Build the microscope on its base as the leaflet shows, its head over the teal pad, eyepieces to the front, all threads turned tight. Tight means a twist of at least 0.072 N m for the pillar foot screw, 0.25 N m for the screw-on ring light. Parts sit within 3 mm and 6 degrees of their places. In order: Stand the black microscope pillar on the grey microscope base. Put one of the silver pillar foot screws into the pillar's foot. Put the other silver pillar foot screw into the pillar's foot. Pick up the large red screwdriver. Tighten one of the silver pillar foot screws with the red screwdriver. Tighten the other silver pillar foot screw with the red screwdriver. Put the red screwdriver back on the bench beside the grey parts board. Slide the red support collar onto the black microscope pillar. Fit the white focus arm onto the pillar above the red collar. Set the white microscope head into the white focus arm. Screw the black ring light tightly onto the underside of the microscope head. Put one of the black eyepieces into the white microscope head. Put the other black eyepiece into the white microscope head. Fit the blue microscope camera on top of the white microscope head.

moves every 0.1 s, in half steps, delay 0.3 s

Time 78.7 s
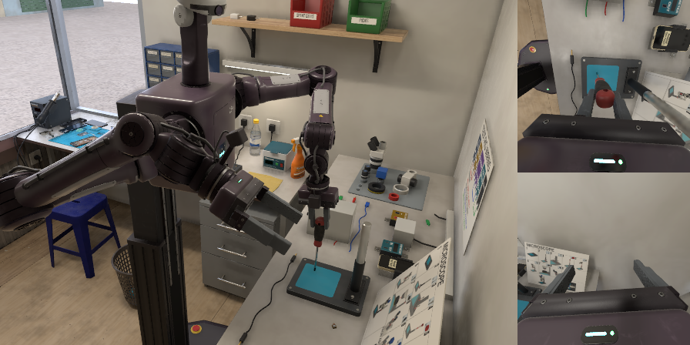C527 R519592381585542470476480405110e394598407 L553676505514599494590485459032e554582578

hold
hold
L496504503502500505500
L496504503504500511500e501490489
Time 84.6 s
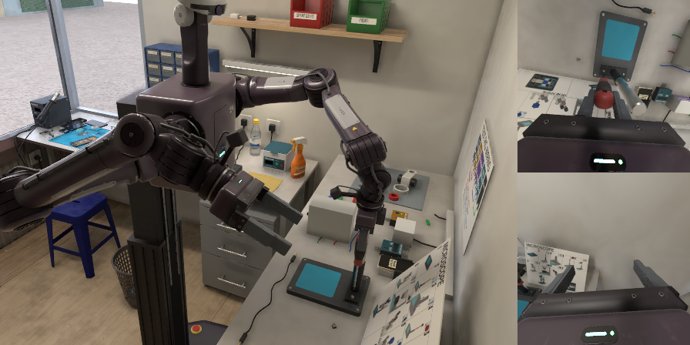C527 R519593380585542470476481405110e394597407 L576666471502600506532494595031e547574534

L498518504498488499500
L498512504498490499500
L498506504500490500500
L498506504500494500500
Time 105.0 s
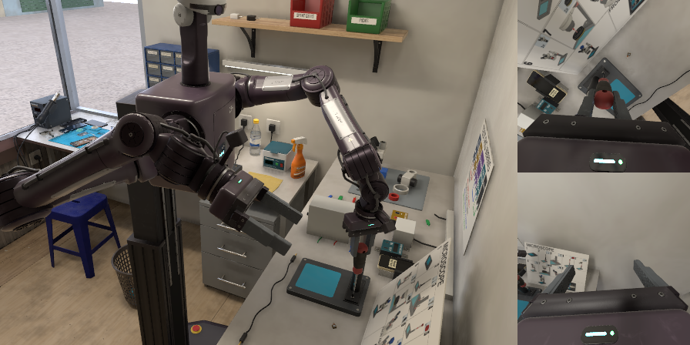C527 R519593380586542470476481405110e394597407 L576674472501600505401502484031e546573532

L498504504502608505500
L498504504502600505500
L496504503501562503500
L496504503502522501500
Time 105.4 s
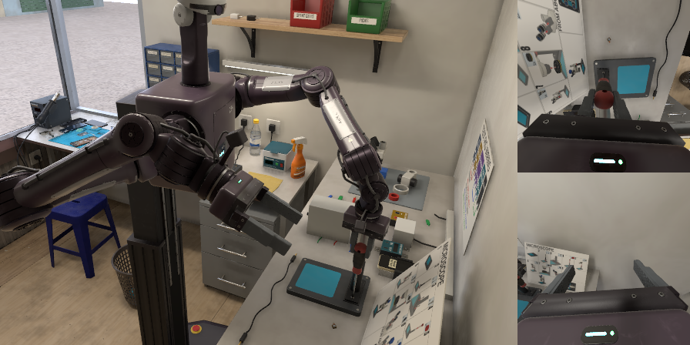C527 R519593380586542470476481405110e394597407 L576674472502600506420498560031e546573531

hold
hold
L497496505500498500500
L497490505498486499500
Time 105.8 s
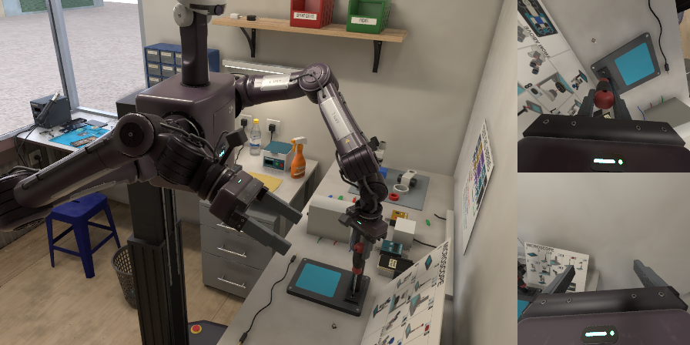C527 R519593380586542470476481405110e394597407 L576674472502600506447496585031e544571530

L498488504498450499500
L497492501497414496500
L496498503498400495500
L498498504498398495500
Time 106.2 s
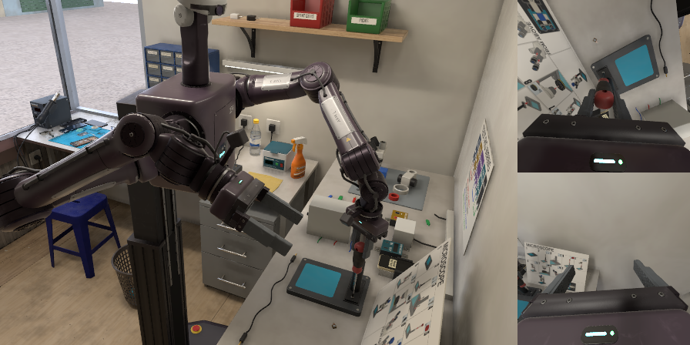C527 R519593380585543470476481405110e394597407 L577673472502600506439496579031e545570530

L498498504498396495500
L498500504498396495500
L498500504496398494500e505518503
L499498502496398494500e501506498
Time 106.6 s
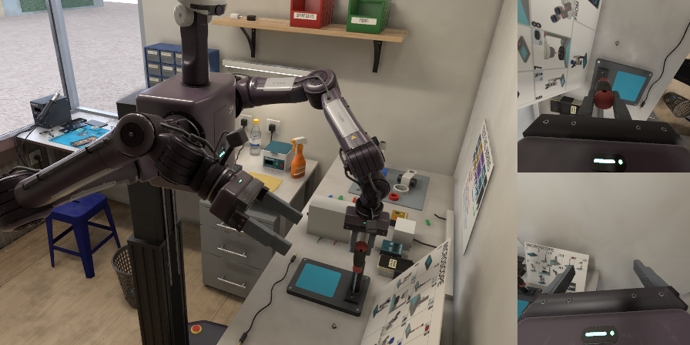C527 R519593380585542470476481405110e394598407 L576672472501600505401500515031e547575533

L496498503498396495500e498502495
L496498503498396495500e498502495
L498498504498396495500e499504497
L498498504498396495500e499502497
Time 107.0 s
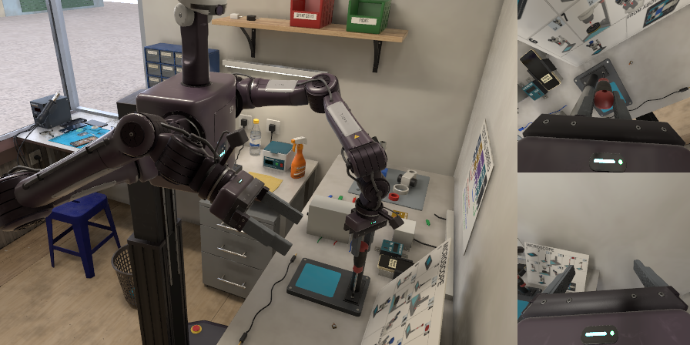C527 R519593381585542470476481405110e394597407 L577673472501600504420504440031e549579535

L498498504498396495500e497496496
L499498502498396495500e497500496
L499498502498396495500e498506495
L496498503498396495500e497502492
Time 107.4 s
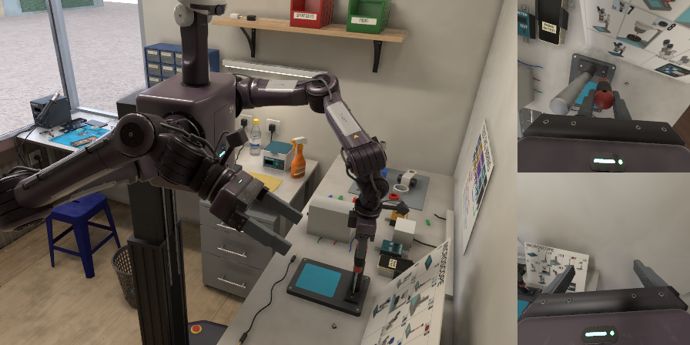C527 R519592380585542470476481405110e394597407 L576673472502600504488505401031e549579535

L498498504498396495500e497498496
L498498504496396494500e498502495
L498498504498398495500e496498491
L498498504498396495500e496504489
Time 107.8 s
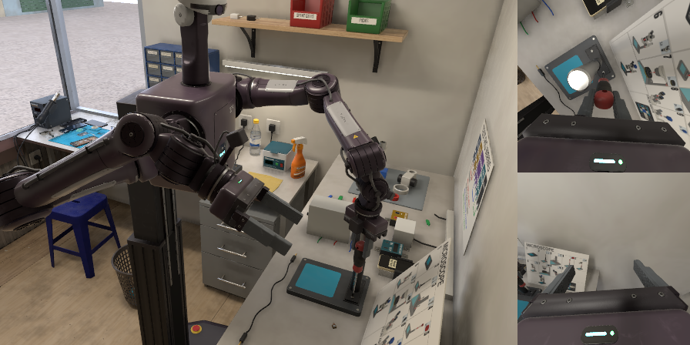C527 R519593380585542470476481405110e394597407 L576673472503600505563502422031e549579535

L497498501498396495500e497506492
L496498503498396495500e496500494
L498498504498396495500e495494493
L498498504497404496500
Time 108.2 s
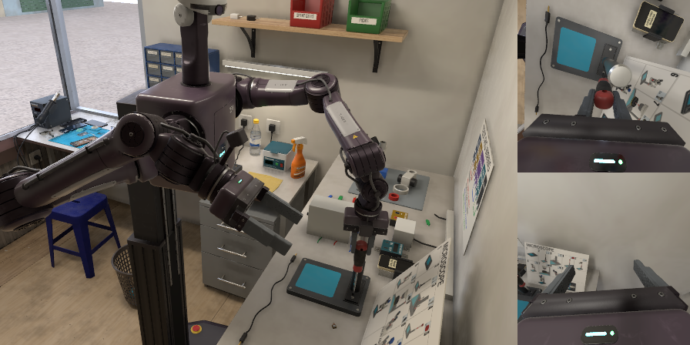C527 R519593380585542470476481405110e394597407 L576673472503600505600497491031e548579534

L498506504497440496500e500510496
L497512505498486499500
L498508504501542503500
L498506504503586504500
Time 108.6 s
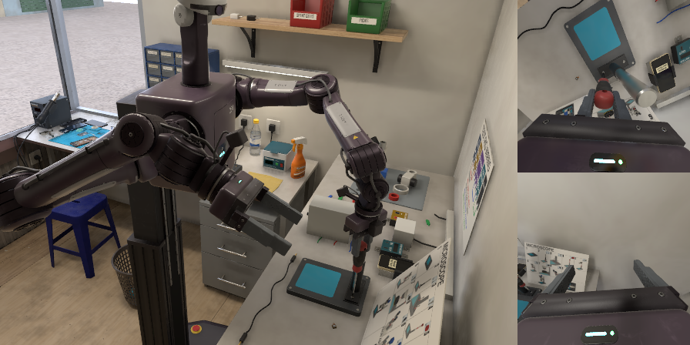C527 R519593380585542470476481405110e394598407 L576673472503600506580494560031e548579534

L496504503503602504500
L498504504502606505500
L499504502504608506500
L498504504502606505500
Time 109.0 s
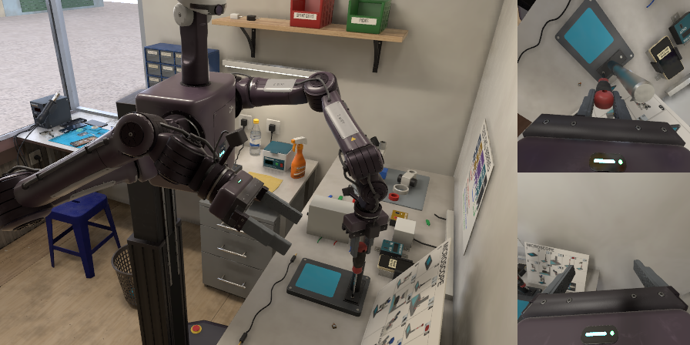C527 R519593380586542470476481405110e394597407 L576674472503600505599496515031e547576533

L496504503502606505500e496494496
L496504503502608505500e499504497
L498504504502606505500e500506496
L498504504502606505500e501504498
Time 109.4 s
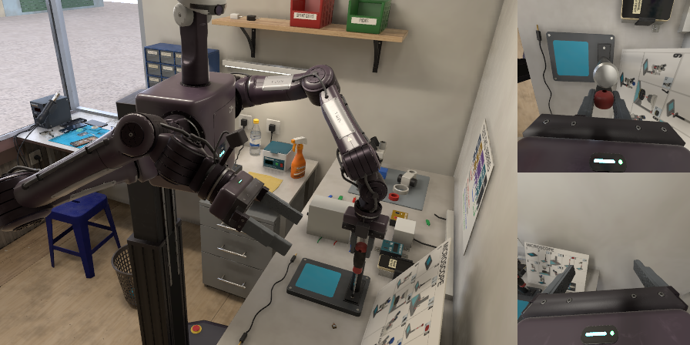C527 R519593380585542470476481405110e394597407 L577674472503600505579500439031e546572532

L498504504502606505500e501508498
L498504504502606505500e500508496
L498504504502606505500e498504495
L496504503502608505500e498504495
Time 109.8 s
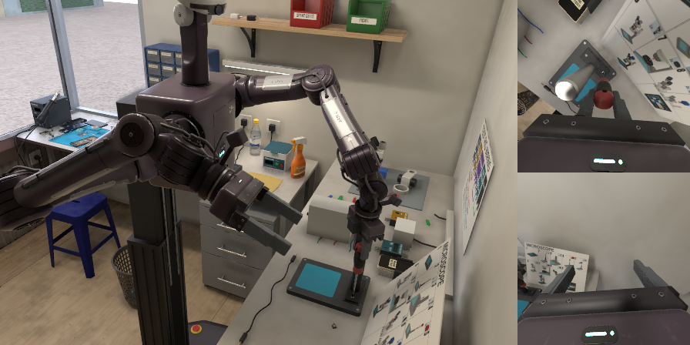C527 R519593380585542470476481405110e394597407 L577674472502600504511504401031e546573532

L496504503502608505500e498506495
L496504503502606505500e500508496
L498504504502606505500e500508496
L498504504502606505500e500508496
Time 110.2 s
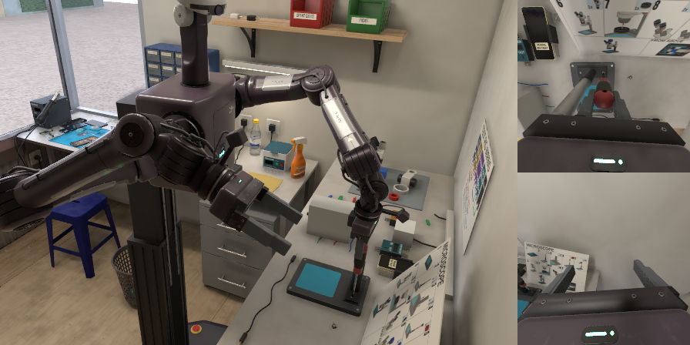C527 R519593380585542470476481405110e394597407 L577674472502600505443505418031e546573532

L498504504502606505500e499506497
L498504504502606505500e498504495
L498504504502606505500e499508493
L498504504502606505500e500508496
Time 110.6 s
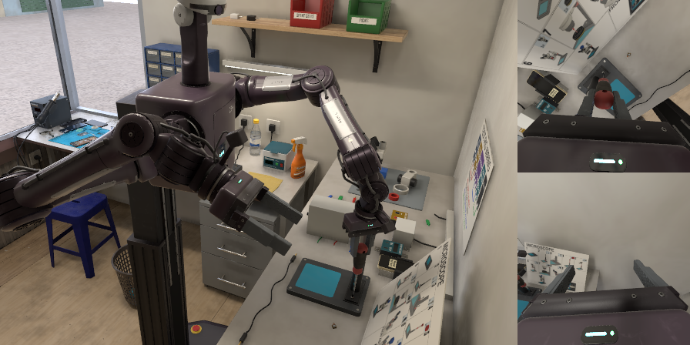C527 R519593380586542470476481405110e394597407 L576674472501600505400502494031e546573531

L498504504502608505500e498504495
L498504504502600505500
L498504504501562503500
hold
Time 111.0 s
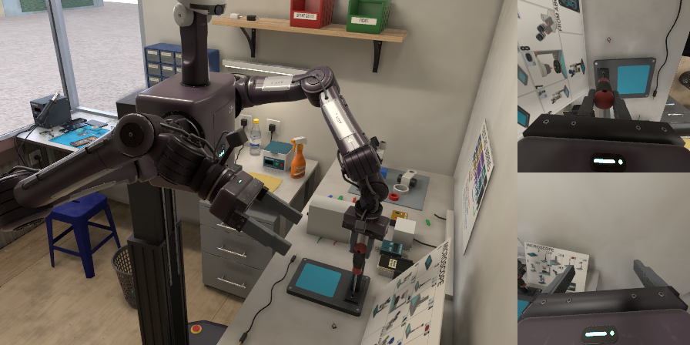C527 R519593380585542470476481405110e394597407 L576674472502600506420498560031e546573531

L498504504500504500500
hold
L498502504
L496496503500498500500
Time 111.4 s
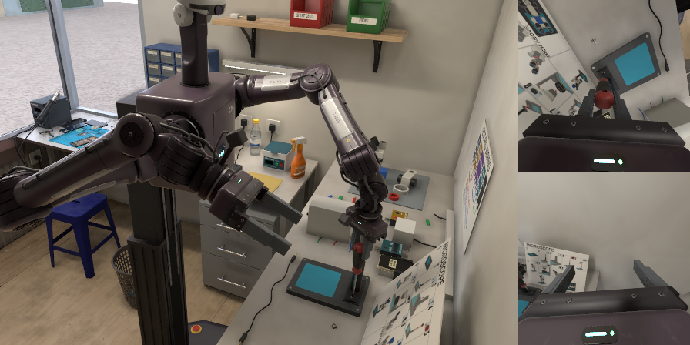C527 R519593380586542470476481405110e394597407 L576674472502600506447496585031e545571530

L496490503500486500500
L496488503499450497500
L498494504497416496500
L498498504498400495500
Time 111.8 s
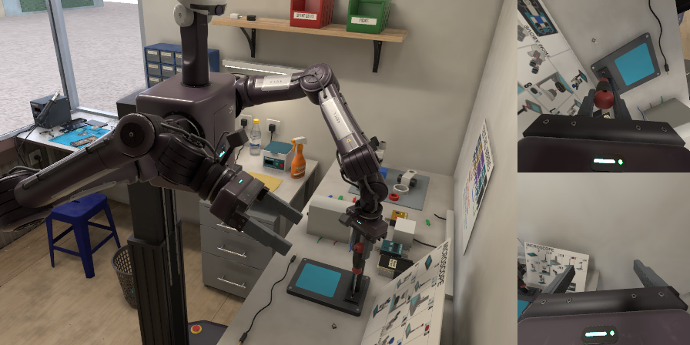C527 R519593380585543470476481405110e394597407 L576674472502600506445496584031e545571530

L498498504498396495500
L499498502496396494500
L499498502496396494500
L498498504498396495500e503516499
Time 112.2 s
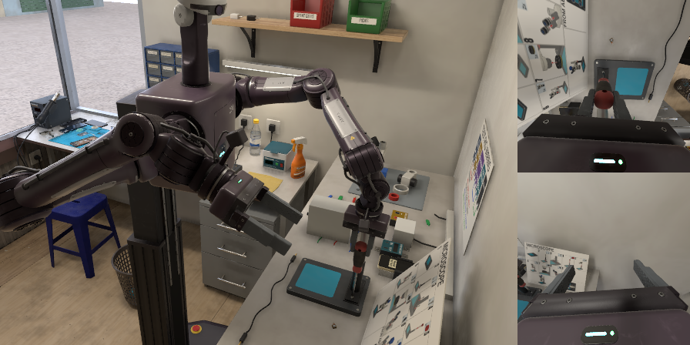C527 R519593381585542470476481405110e394598407 L576673472501600506406499534031e547575532

L496498503498398495500e498502495
L496498503498398495500e497496496
L498498504498396495500e498498499
L498498504496396494500e499500497
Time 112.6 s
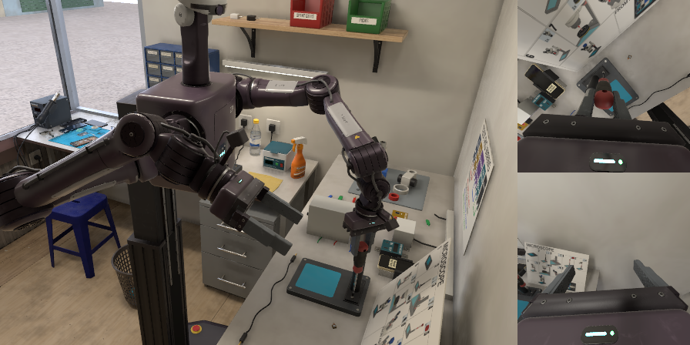C527 R519593381585542470476481405110e394597407 L577673472501600505410503456031e549580534

L498498504496396494500e499500497
L498498504498396495500e498504495
L499498502498396495500e497504492
L497500501498396495500e497500496
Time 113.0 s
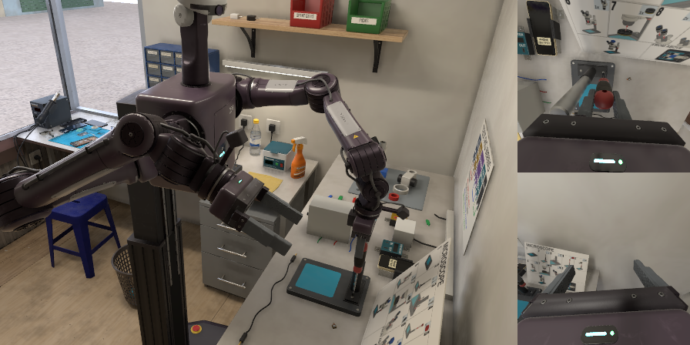C527 R519593380585542470476481405110e394598407 L576673472502600504468505405031e549579535

L498498504498396495500e498504495
L498498504498396495500e497500496
L498498504498396495500e496500494
L498498504498396495500e496500494
